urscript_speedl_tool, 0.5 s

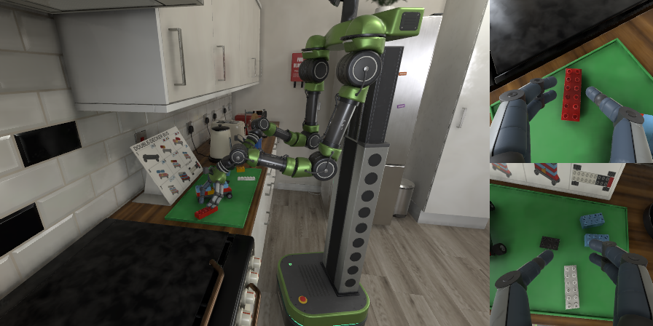R -57 439 1180, -61 79 11, -1 -14 99, 54, tips 0 -36 145, 12 35 147, -12 35 147. L -157 490 851, -36 78 -52, -72 13 68, 44, tips 0 31 145, 12 -30 147, -12 -30 147. Base. Camera 1460, 0 35 94, 100 0 0

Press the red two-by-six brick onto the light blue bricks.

speedl(in_tool([0.000, 0.000, 0.000, 0.00, 0.00, 0.00]), a=5) # right
rq_move(146) # right
set_thumb([0.000, 0.000, 0.000]) # right
set_index([0.000, 0.000, 0.000]) # right
set_middle([0.000, 0.000, 0.000]) # right
speedl(in_tool([-0.031, 0.005, 0.041, 0.00, 0.00, 0.00]), a=5) # left
rq_move(166) # left
set_thumb([0.000, 0.000, 0.000]) # left
set_index([0.000, 0.000, 0.000]) # left
set_middle([0.000, 0.000, 0.000]) # left
set_base([0.000, 0.000, 0.000])
